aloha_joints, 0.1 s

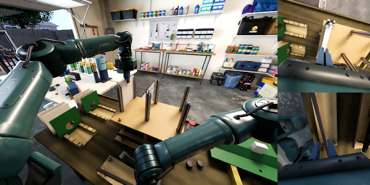R joints 94 -1 -110 120 -97 71 33, 225 45 97, 0 0 -100, 100 -1 0, 24. L joints 117 34 -107 65 -70 98 23, 562 258 355, 2 0 -100, -10 -100 0, 3. Torso joints 488. Base. Head 19 31. Camera 114 30 569, 81 28 -51, 33 -94 0
[2.048, 0.591, -1.863, 1.132, -1.220, 1.704, 0.409, 0.03, 1.634, -0.020, -1.919, 2.101, -1.692, 1.239, 0.567, 0.22, 0.488, 0.000, 0.000, 0.000, 0.337, 0.534]

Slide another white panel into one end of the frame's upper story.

[2.028, 0.593, -1.881, 1.140, -1.209, 1.686, 0.410, 0.00, 1.634, -0.018, -1.919, 2.101, -1.691, 1.238, 0.565, 0.22, 0.488, 0.000, 0.000, 0.000, 0.337, 0.534]
